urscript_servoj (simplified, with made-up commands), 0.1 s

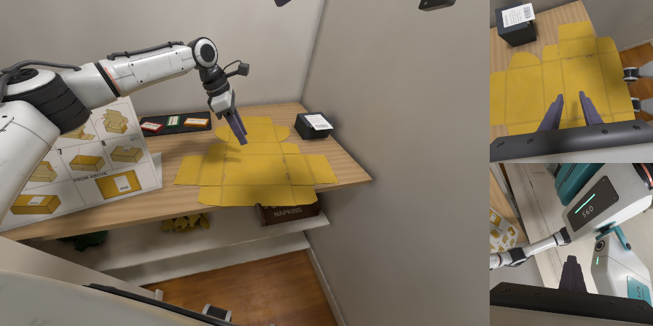R joints 110 22 -75 72 -6 95 -32, 300 24 1309, -74 59 -32, -66 -56 50, 0. L joints 96 31 -90 69 108 -77 -40, 596 125 962, 9 -37 -93, -97 -24 0, 40. Torso joints 324. Base. Head 13 45. Camera 149 18 1295, 69 16 -71, 22 -98 0
right: servoj([1.9266, 0.3780, -1.3157, 1.2571, -0.1067, 1.6511, -0.5500])
right: rq_move(255)
left: servoj([1.6758, 0.5478, -1.5756, 1.1967, 1.8834, -1.3521, -0.6986])
left: rq_move(175)
set_torso([0.324])
set_base([0.000, 0.000, 0.0000])
set_head([0.2232, 0.7879])

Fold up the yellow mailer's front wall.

right: servoj([1.9658, 0.3865, -1.3398, 1.3182, -0.1812, 1.6200, -0.5588])
right: rq_move(254)
left: servoj([1.6053, 0.5532, -1.6224, 1.2067, 1.8656, -1.2598, -0.7301])
